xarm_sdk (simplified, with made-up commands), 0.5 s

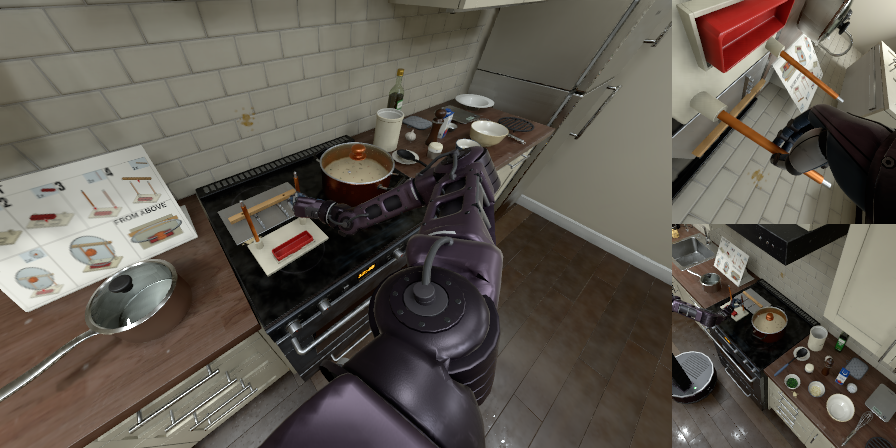R 501 -402 129, 85 -51 -13, 51 86 2, 7, tips 12 29 104, 20 48 105, 5 49 105, -8 36 47, -17 33 45. Base. Camera 99 -66 578, 41 -53 -74, -79 -61 0
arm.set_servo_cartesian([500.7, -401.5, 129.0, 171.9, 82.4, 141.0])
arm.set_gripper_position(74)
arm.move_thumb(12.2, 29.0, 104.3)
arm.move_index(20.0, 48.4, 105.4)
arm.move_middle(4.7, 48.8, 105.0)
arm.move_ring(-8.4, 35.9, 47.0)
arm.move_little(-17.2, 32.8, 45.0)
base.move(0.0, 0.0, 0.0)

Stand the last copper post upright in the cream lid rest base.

arm.set_servo_cartesian([500.7, -401.8, 115.3, 172.3, 82.4, 141.4])
arm.set_gripper_position(0)
arm.move_thumb(13.6, 43.9, 99.3)
arm.move_index(18.5, 41.0, 103.0)
arm.move_middle(4.4, 42.9, 102.7)
arm.move_ring(-8.6, 35.3, 47.2)
arm.move_little(-16.6, 32.9, 45.4)
base.move(0.0, 0.1, 0.0)
